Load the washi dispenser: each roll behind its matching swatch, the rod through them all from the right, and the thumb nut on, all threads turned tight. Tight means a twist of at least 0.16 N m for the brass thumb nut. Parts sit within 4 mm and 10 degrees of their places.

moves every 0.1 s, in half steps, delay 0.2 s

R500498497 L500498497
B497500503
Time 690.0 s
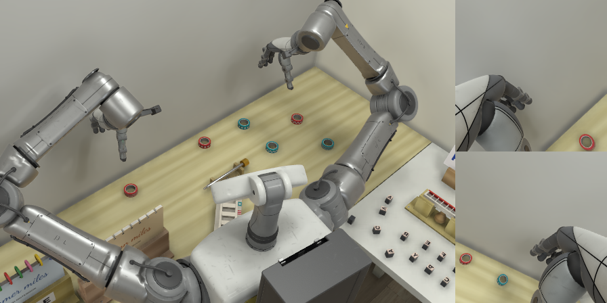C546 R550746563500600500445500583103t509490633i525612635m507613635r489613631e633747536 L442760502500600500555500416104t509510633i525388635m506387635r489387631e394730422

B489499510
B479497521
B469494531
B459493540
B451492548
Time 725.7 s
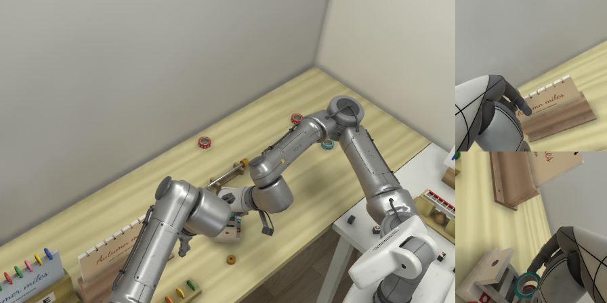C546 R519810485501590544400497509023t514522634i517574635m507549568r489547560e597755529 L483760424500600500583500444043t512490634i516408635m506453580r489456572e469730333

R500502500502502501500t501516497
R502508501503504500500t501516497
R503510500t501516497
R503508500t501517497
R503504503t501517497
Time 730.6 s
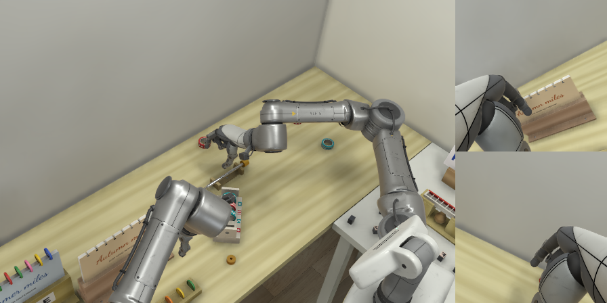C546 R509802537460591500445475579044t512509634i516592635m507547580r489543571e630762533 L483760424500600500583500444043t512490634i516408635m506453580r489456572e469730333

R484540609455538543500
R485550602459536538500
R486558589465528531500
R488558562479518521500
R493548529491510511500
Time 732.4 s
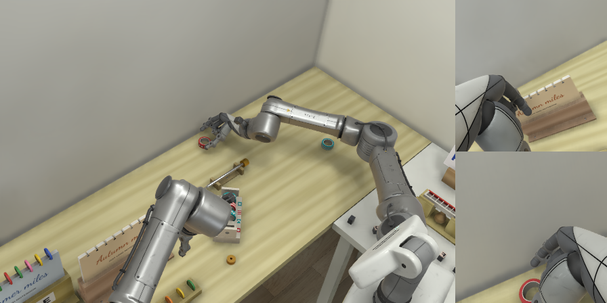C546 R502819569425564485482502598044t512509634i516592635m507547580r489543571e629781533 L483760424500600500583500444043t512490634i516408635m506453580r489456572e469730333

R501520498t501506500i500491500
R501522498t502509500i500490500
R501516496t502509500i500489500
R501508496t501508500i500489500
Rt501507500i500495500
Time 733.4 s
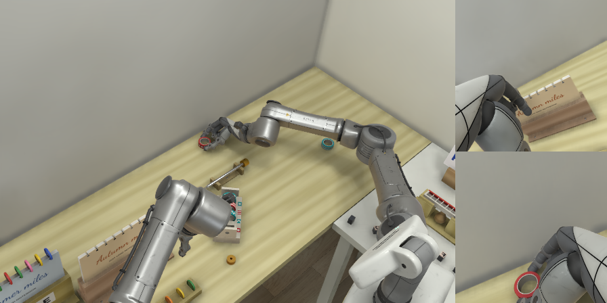C546 R502824570425564485482502598024t514521634i516574635m507547579r489543571e629783532 L483760424500600500583500444043t512490634i516408635m506453580r489456572e469730333

Rt500506499i501496499m500500497r500500497
R500494497t500506499m500500497r500500497
R501480496t500506499i501495499m500500497r500500497
R501460490503498500500t500507499i500492499m500500497r500501497
R506436463511490491500
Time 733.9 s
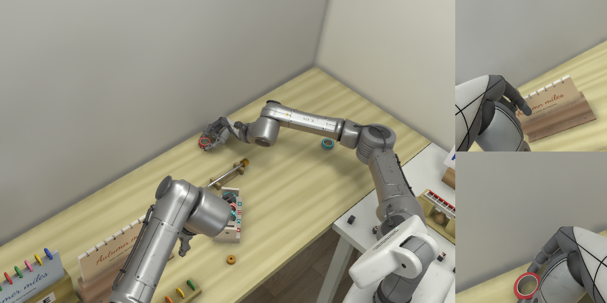C546 R502823569425564485482502598023t514521634i517574635m507547574r489543566e629782532 L483760424500600500583500444043t512490634i516408635m506453580r489456572e469730333

R511420433521478482500t500507500i501492499m500500497r500501497
R514422403532466472500t500508499i501491498m500500497r500501498
R515436383542458465500t500511499i501490498r500501498
R516450373544454462500t501513498i502489497m500501498
R517458369543454460500t501514498i502487497r500501499
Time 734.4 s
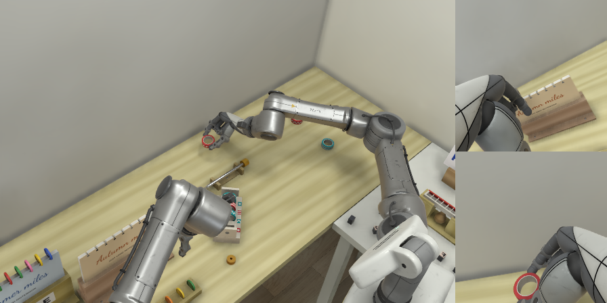C546 R505806550442580487460485590023t514520634i516573635m507547569r489545562e633769533 L483760424500600500583500444043t512490634i516408635m506453580r489456572e469730333

R518466364544454459500t501516497i503485496
R518470364544452459500t501517496i502484495
R518476361544452459500t501517496r500501499
R519482360543454460500t501517497
R521490358544454459500t501517497i502484496
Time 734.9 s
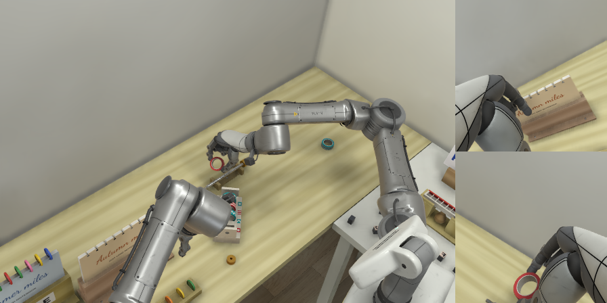C546 R512798516476597508421476556023t514521634i517573635m507548568r489546561e625757533 L483760424500600500583500444043t512490634i516408635m506453580r489456572e469730333

R519498360544454459500t501517497
R520512368540456463500t501517497
R519526384533464468500t501517497
R513542418521478479500t501517497
R508552451509490489500t501517497
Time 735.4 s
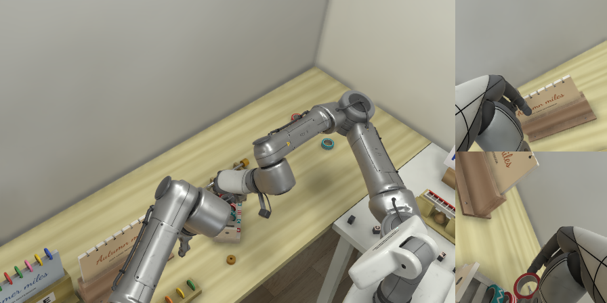C546 R518800483498592540401492514023t514521634i516573635m507548568r489547560e597751529 L482760424500600500583500444043t512490634i516408635m506453580r489456572e469730333

R504544480t501517497
R504528493t501514497i502486496m500501499
R503512497t500509499i501491498
Rt500507499i501493498
Rt500507499m500500501r500499501
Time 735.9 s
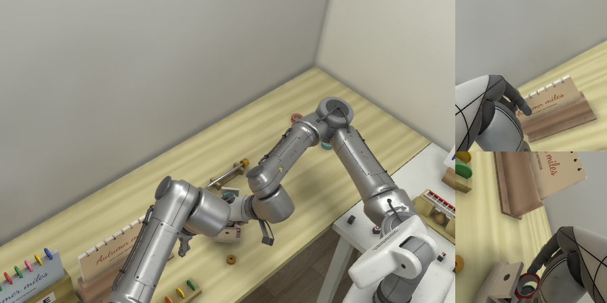C546 R519810477501590544400496509024t514521634i516573635m507549568r489547560e589755526 L483760424500600500583500444043t512490634i516408635m506453580r489456572e469730333

Rt500508499i501493499m500499501
Rt500508499
Rt500508499
R502500501t500508499
R503500503t500508499
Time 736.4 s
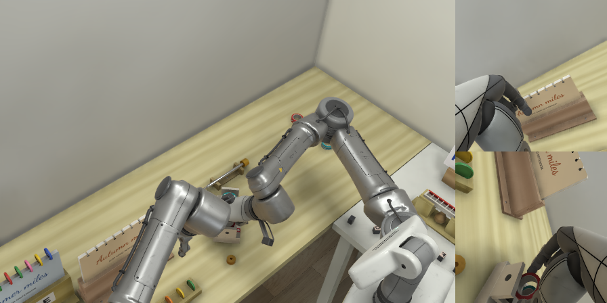C546 R519810477501590543400496509024t514520634i516573636m507548568r489546561e589755526 L482760424500600500583500444043t512490634i516408635m506453580r489456572e469730333

Rt500508499
Rt500507499
Rt500507499
Rt500507499
R501500498t500508499
R501504498503500500500t500508499
R501508498t500507499
R500508500t500507499
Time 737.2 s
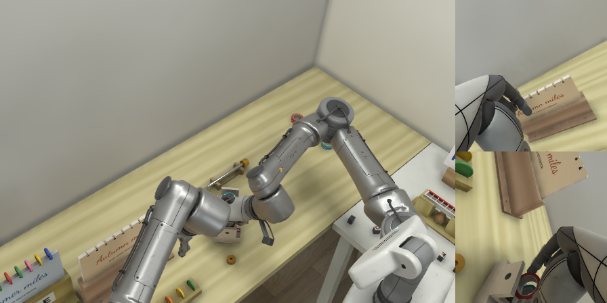C546 R519810477501590544400496509024t514520634i516573636m507548568r489546561e589755527 L482760424500600500583500444043t512490634i516408635m506453580r489456572e469730333

R502506501t500507499
R502502504t500508499
R503502503504500501500t500508499
R503506497513500501500t500507499
R501510490520500499500t500507499
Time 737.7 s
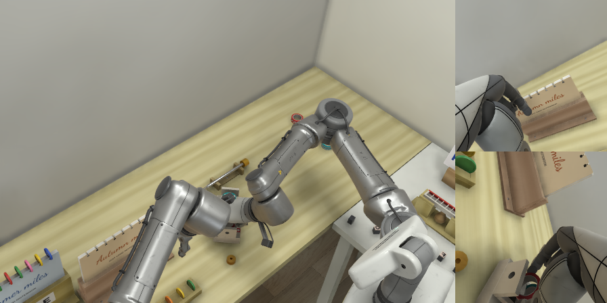C546 R519812478501589545400496509024t514520634i516573636m507548568r489546561e589756527 L483760424500600500583500444043t512490634i516408635m506453580r489456572e469730333

R499512486528500498500t500507499
R501508487528500498500t500508499e440490468
R501504490520500499500t500508499i501492498e457484476
R502502494511500499500t500510498i501490497e473488482
R503500497506500500500t500507499i501492498
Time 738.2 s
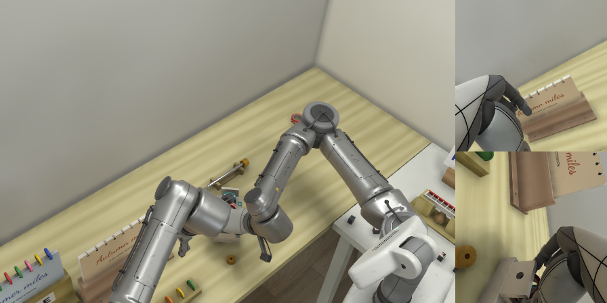C546 R519814476501578562400496508024t514520634i516573636m507548568r489546561e576754520 L482760424500600500583500444043t512490634i516408635m506453580r489456572e469730333

Rt500508499
Rt500508499i501493499
Rt500508499
Rt500504499i500496499
Rt500499500i500499500e500488497
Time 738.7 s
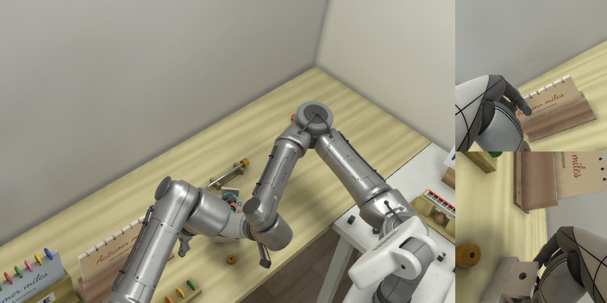C546 R519815476502576565400496508024t514520634i517573636m507548568r489546561e574753519 L482760424500600500583500444043t512490634i516408635m506453580r489456572e469730333

Ri500500499
R501496498t500499500i500501500
Ri500501500
Rt500499500i500502500
Rt499496500i500505500m500500501
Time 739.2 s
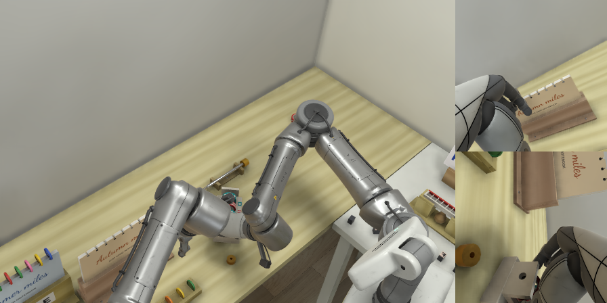C546 R519814476502576565400496508027t513518634i516575635m507548568r489546561e574752519 L482760424500600500583500444043t512490634i516408635m506453580r489456572e469730333

Rt499493500i500511500m500499506r500498505
Rt499495500i500510500m500498508r500499506
R502496501t500498500m500499508r500499506e500486497
R502488501t500501500m499500506r500499506e501476496
R503478500t500503500
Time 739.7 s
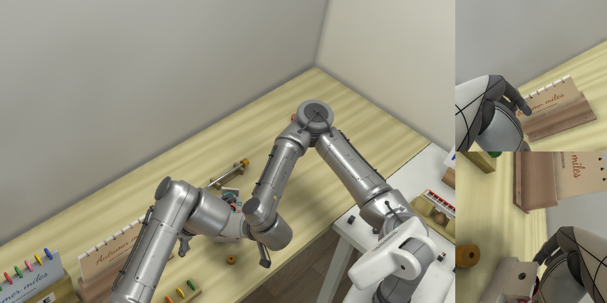C546 R519814476502576565400496508037t512512634i516585635m507547575r489545566e574750518 L482760424500600500583500444043t512490634i516408635m506453580r489456572e469730333

R505456510496502502500
R507428528489506506500
R515422556475514513500
R521440585459522520500e655502559
R525464605448526526500e676530554
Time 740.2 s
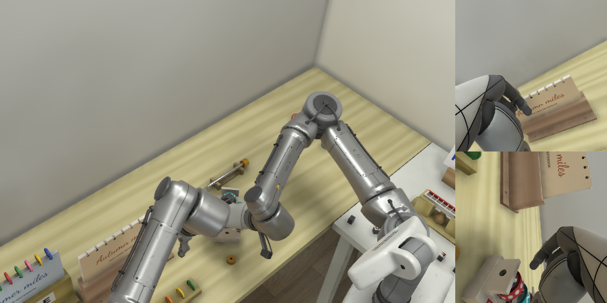C546 R520803480501580560401493511035t513515634i516586635m506547580r489543571e587741523 L482760424500600500583500444043t512490634i516408635m506453580r489456572e469730333

R527482612445528526500m500500501
R529494613445528526500
R529502613447528528500
R529510613447530528500
R529516613447530528500
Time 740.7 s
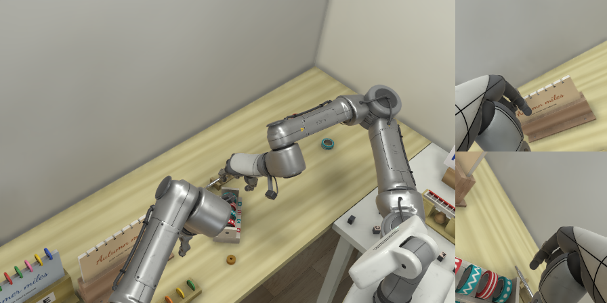C546 R526797506491598517410485541035t513515634i516586635m506547580r489543571e633748531 L483760424500600500583500444043t512490634i516408635m506453580r489456572e469730333

R529524613447528528500
R530534611445528529500
R528544602452526524500
R523554586464522519500
R515554559478514513500
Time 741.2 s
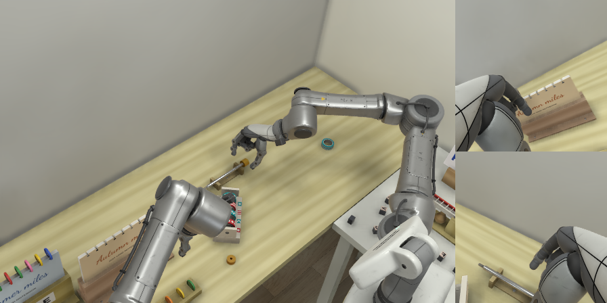C546 R532803535466590473428493569035t513515634i516586635m506547580r489543571e655752527 L483760424500600500583500444043t512490634i516408635m506453580r489456572e469730333

R507544525
R503526505499502502500
hold
R501500496
hold
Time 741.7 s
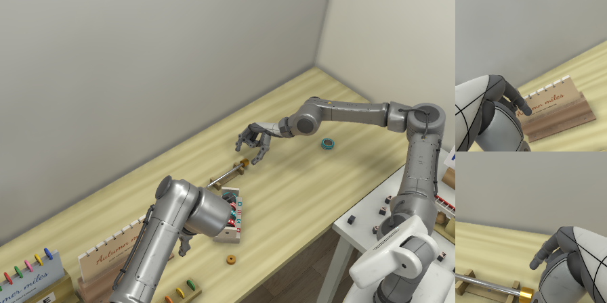C546 R535813546457583464435498576035t513515634i516586635m506547581r489543571e657757527 L483760424500600500583500444043t512490634i516408635m506453580r489456572e469730333

hold
R500498497
hold
R498498496
hold
R500496494
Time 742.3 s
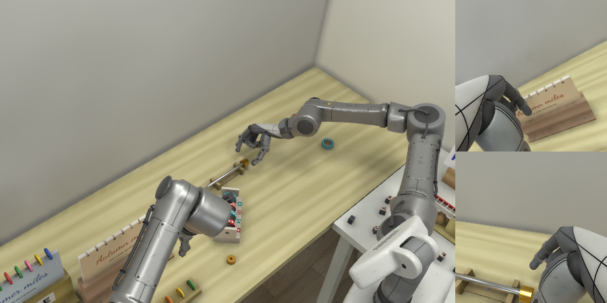C546 R534814545457583465435498576035t513515634i516586635m506547581r489543571e657757527 L483760424500600500583500444043t512490634i516408635m506453580r489456572e469730333

hold
hold
R501516498i500498500e492504503
R501532498t501503500i500495500
R500532497
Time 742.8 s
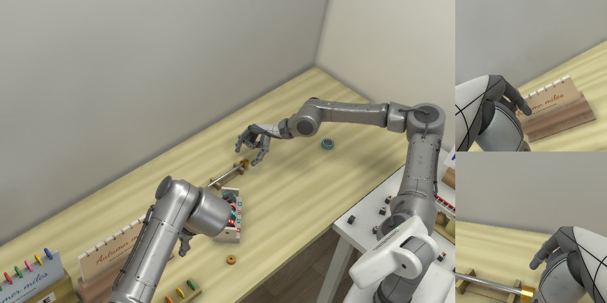C546 R534815545457583465435498576035t513515634i516586635m506547581r489543571e656757527 L483760424500600500583500444043t512490634i516408635m506453580r489456572e469730333

R500524497i500495500
R500510497t501503500i500495500
Ri500495500
Rt501503500i500495500
R501498498t501503500i500495500
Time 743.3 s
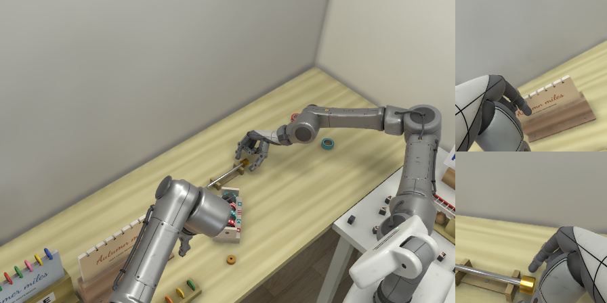C546 R534820545457583464435498576027t513520634i517579635m506547580r489543571e656759528 L483760424500600500583500444043t512490634i516408635m506453580r489456572e469730333

Rt501504500i500495500
Rt501504500i500495500
Rt501504500i500495500
Rt501504500i500495500
Ri500495500
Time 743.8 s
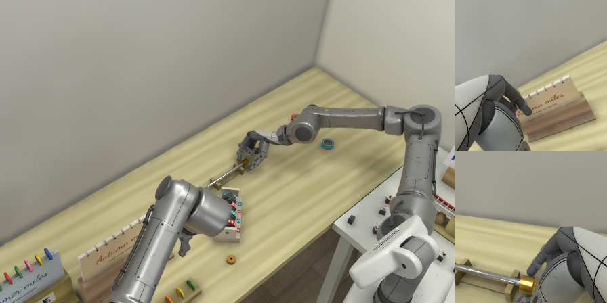C546 R534821545457583465435498576018t514525634i517572636m506547580r489543571e656759528 L483760424500600500583500444043t512490634i516408635m506453580r489456572e469730333

Rt501504501i500495500
Ri500494500
Rt501504500i500498499
Rt501506500
Rt502517495i503483494m500500498r500500499
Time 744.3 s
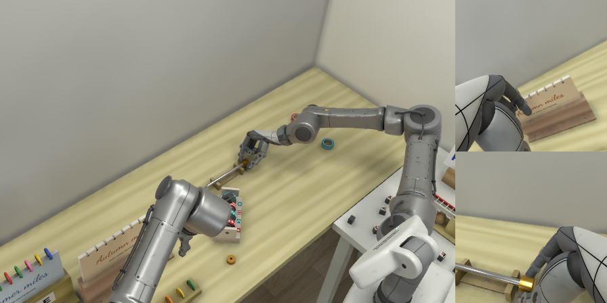C546 R534821545457583465435498576011t515529635i517567636m506547580r489543571e656759528 L483760424500600500583500444043t512490634i516408635m506453580r489456572e469730333

Rt504532488i506467486m500500496r500500497
Rt506543479i509456476
Rt505542479m500500497r500500497
Rt505543479m500500497r500500497
Rt505541480i509457475m500500497r500500497
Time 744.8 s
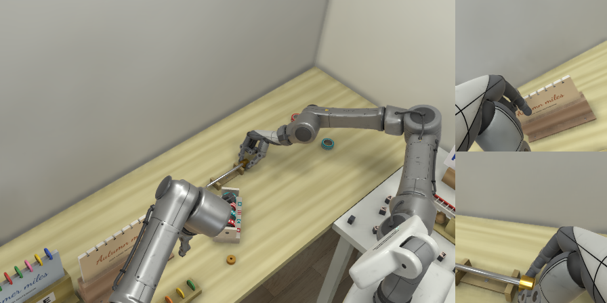C546 R534821545457583465435498576007t516533634i517565636m506547577r489543568e656759528 L483760424500600500583500444043t512490634i516408635m506453580r489456572e469730333

Rt505541480m500500497r500500497
Rt505541480m500500497r500501497
R500496497502500501500t505540480m500500497r500501497 L501500498i500502500
R501496496506500505500t505540481i509457476m500500497 L509508502500506503500t500497500i500505500
R504496495514500512500t505540481m500500497r500501498 L519518509498514509500
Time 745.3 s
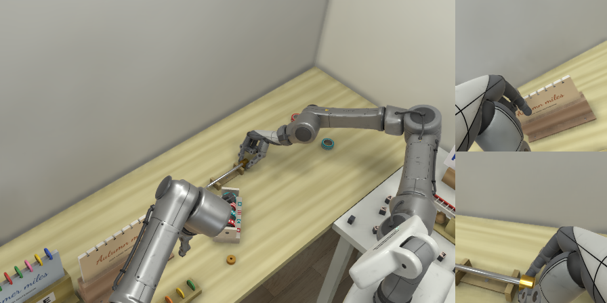C546 R534820545456583465435498576007t516533634i517566636m507548572r489544563e656759528 L483760425500600500583500444043t512490634i516409635m506453580r489456572e469730333

R504496495520500517500t505540481m500500497 L534530519497528519500i500505500
R505494494523500520500t504540481m500501497r500501499 L547542528497542527500t500498500i500504500
R504492493520500520500t504539481i509458476r500501499 L553554533496552531500t500498500
R502492491517500517500t504539481 L557562535495556536500t500498500i500501500
R502492491518500516500t504539481 L560566537495558536500t500498500
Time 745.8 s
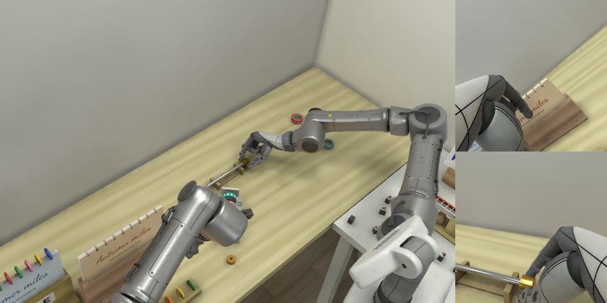C546 R535820545444580478437476574008t516533634i517566636m507549568r489546561e659756526 L491770431481598499561512421036t512487634i516416635m506453580r489456572e467732340

R504486495518500516500t504540481 L563566537495558536500t500498500
R502462501514498512500t504540481i509457476 L563568537495558536500t501497500
R497444503509494508500t504540480i509457475 L562570536495558536500i500505500r500500499
R492454501505490504500t504540481 L560574534495560536500t500501500i500501500
R495474503502490501500t504540481 L560576534495558536500t500499500i500501500
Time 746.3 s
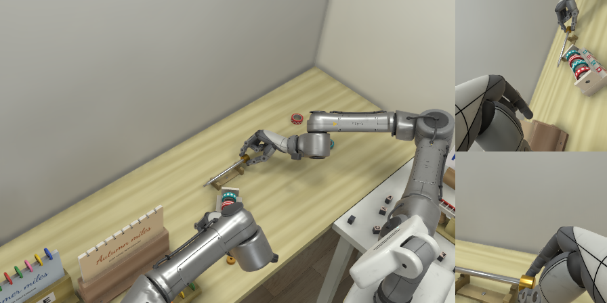C546 R534812545435575487439459568008t516533634i517566636m507549568r489546560e663758525 L507788443451586513506518402032t513483634i516417635m506453580r489456572e466738355

R496486510499492502500t504540481e467440501 L557578535497556534500i500498500
R501490508499494502500t504540481e467442501 L554580532495554533500t500499500r500500501
R499492504499492502500t504540481e465448501 L546580527496546526500
R498492506500488500500t504540481 L540582524497534519500
R491492516500478500500t504540481 L525568514498520511500
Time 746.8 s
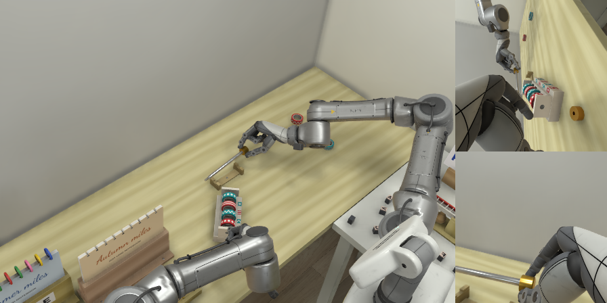C546 R533808547435573481435458563008t516533634i517566636m507549568r489546560e657743525 L521809453439570537454507412032t513483634i516416635m506453580r489456572e468749371

R485490529499464502500t504540481 L509546505
R481494537497454500500t504540481 L500524500
R477500541496448499500t504540481
R474506539497448500500t504540481 L501500498
R476514530497450500500t504540481
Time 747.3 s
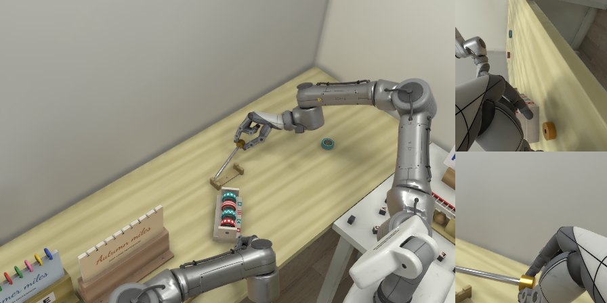C546 R529807555445572459417458537008t516533634i517566636m507549568r489546560e636735528 L524820456439567542446503416032t513483634i516416635m506453580r489456572e468757376

R480520514496460502500t504540481
R483524498496470502500t504540481
R491522486499482502500t504540481
R496518480t504540481
R499508483t504540481
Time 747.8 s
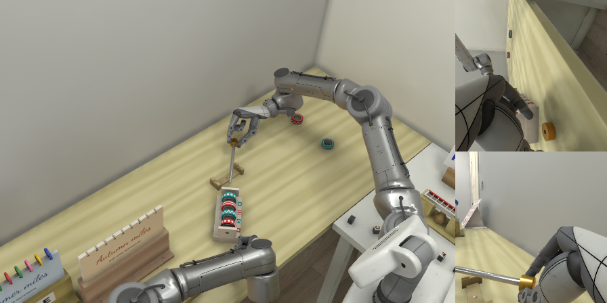C546 R525813558462571440409458509008t516533634i517566636m507549568r489546560e613748531 L524820456439567542446503416032t513483634i516416635m506453580r489456572e468757376

Rt504540481
Rt504540481
Rt504540481
Rt504540481
Rt504540481
Rt504540481
R503496497t503540481 L498498496
Rt503540481
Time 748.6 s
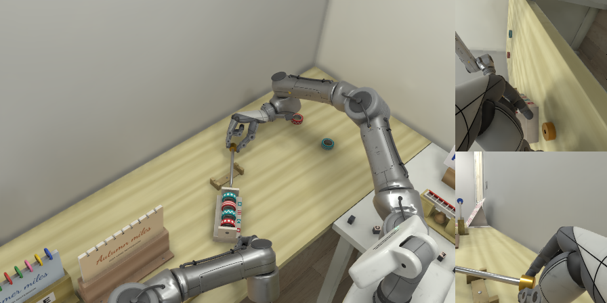C546 R524815556462571440410458509008t516533634i517566636m507549568r489546560e614748531 L524820456439567542446503416032t513483634i516416635m506453580r489456572e468757376

Rt503540481
Rt503540481
Rt503540481
Rt503540481 L501502498t501498500i500502500
R500496494503502500500t503540481 L501514498t501495500i500506500
R499496492t503540481 L500522497t502491500i500509500
R501496487t503540481 L500520497t502489500i500511500
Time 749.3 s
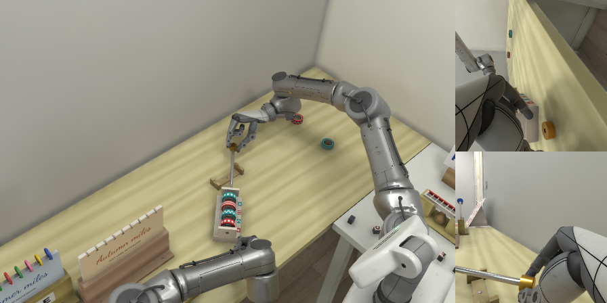C546 R525815556462571441410458509008t516533634i517566636m507549568r489546560e614747531 L524820456439567542446503416031t513482634i516417635m506453580r489456572e468758376

R502496486t503540481 L500514497t502490500i500511500
R502496483t503540481 Lt501491500i500511500
R499496480t503540481 L500502497t501492500i500506500
R499496477t503540481 Lt500500499i500503499
R500498479t503540481 L500500497t500494498i501509497m500500499r500500498
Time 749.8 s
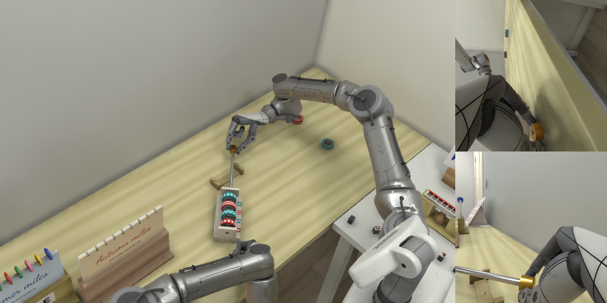C546 R524815553461571442410458509008t516533634i517566636m507549568r489546560e617745531 L524825455439567542446503416011t515469634i516431636m506453580r489456572e468761376

R500498482t503540481e494492498 Lt501488496i503515495m500500496r500500497
R500496482t503540481e494492498 Lt501483495i502517494r500500497
Rt503540481e496498499 Lt501483495i502515495m500500497r500500497
Rt503540481 Lt501483495i502516495m500500497r500500497
R500496497t503540481 L501498498t501483496m500500497r500500497
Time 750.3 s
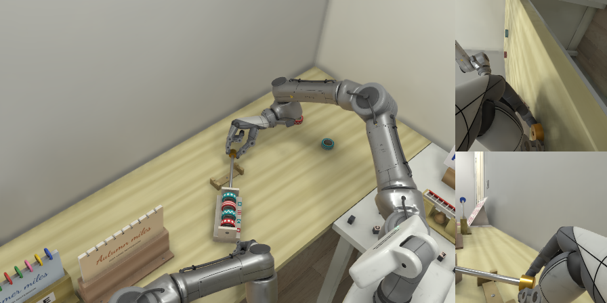C546 R524815548461571442410458509008t516533634i517566636m507549568r489546560e618743530 L524825455439567542446503416010t515469634i517434635m506453577r489456569e468761376

Rt503540481 Lt501483496m500500497r500500497
R500496494t503540481 L501494498t502483495m500500497r500499497
R500498482t503540481 L501480498t501484495i502515495m500500497r500499497
R498498466t503540481 L500456497501498498500t501488497i502510497m500500497r500499497
R498496448t503540481 L500422497501494493500t500492498i501507498m500500497r500499497
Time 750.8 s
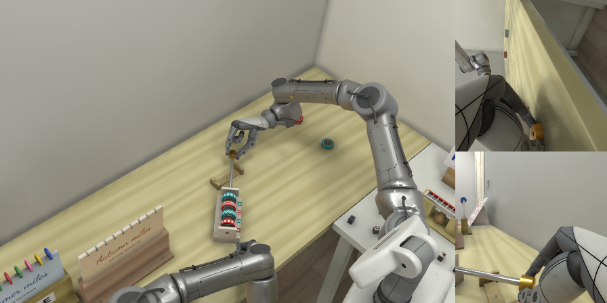C546 R524815548461571442410458509008t516533634i517566636m507549568r489546560e618742530 L524824455439567542446503416010t515469634i517433635m507453572r489455564e468760376

R497496434t503540481 L498402499499484483500t500492498m500499497
R498496429t503540481 L496410502497468468500t500491498i501509498r500499499
R497496431t503540481i509456474 L493430505496456456500t501489497i502511497
R496498432t503540481 L492448506497450452500t501487497i502513496
R496498438t503540481 L490460505495450451500t501486496i502514495
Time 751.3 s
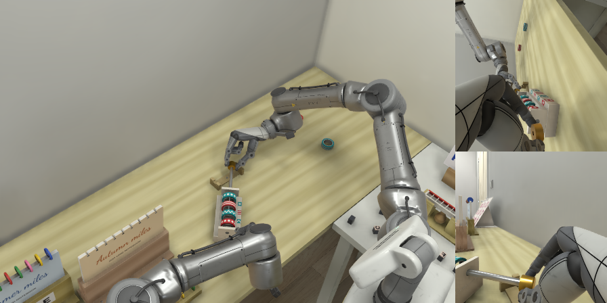C546 R523815532461571442410458509008t516533634i517566636m507549568r489546560e624738529 L523804455446578531463510408011t515469634i517433636m507452568r489454560e469746373

R498498451t503540481 L489470504495450451500t501484496i502516495
R499496467t503540481 L489474504495450451500t501482495i502516494e496522499
R500496484t502540481 L490478502495450451500t501482495e493526496
Rt502540481 L489484501495450451500t501483495e494526495
Rt502540481 L487486502496450454500t501483495e494528498
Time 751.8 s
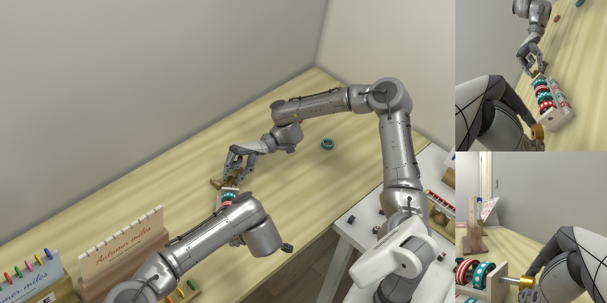C546 R522815520461571442410458509008t516533634i517566636m507549568r489546560e626736529 L522796456479597508515511402010t515469634i517433635m507452568r489454560e468749372

Rt502540481 L489490501497450452500t501483495e494532495
Rt502540481 L490492499497452452500t501483495i503516495
Rt502540481 L489496498495452451500t501483495
Rt502540481 L487496499495450451500t501483495
Rt502540481 L489500498495450451500t501483495
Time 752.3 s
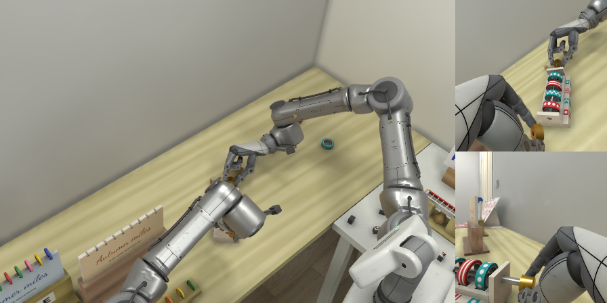C546 R522815520461571442410458509008t516533634i517566636m507549568r489546560e626736529 L521793457523597505558490419010t515469634i517433635m507452568r489454560e466757369

Rt502540481 L490504496495452451500t501483495
Rt502540481 L491506498495452451500t501483495
Rt502540481 L491508498495450451500t501483495
Rt502540481 L493510496497450452500t501483495
Rt502540481 L493514496495450451500t501483495
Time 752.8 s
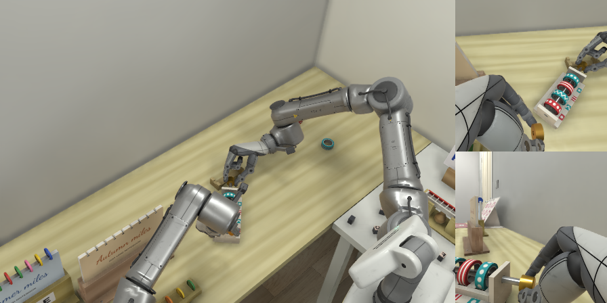C546 R522815520461571442410458509008t516533634i517566636m507549568r489546560e626736529 L519793458560578520576454453010t515469634i517433635m507452568r489454560e464768364

Rt502540481 L494520498495452451500t501483495
Rt502540481 L496526499495452451500t501483495
Rt502540481 L497534500497452452500t501483495
Rt502540481 L498550506497456458500t501483495
Rt502540481 L499564510497466468500t501483495
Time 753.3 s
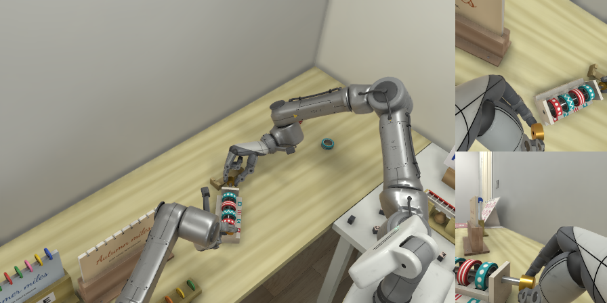C546 R522815520461571442410458509008t516533634i517566636m507549568r489546560e626736529 L518798459573547550559420489010t515469634i517433636m507452568r489454560e464784356

Rt502540481 L501568511497482482500t501483495
Rt502539481 L501560511t501483495
Rt502539481 L502542507t502483495
Rt502540481 L500524503t502483495
Rt502540481 Lt502483495
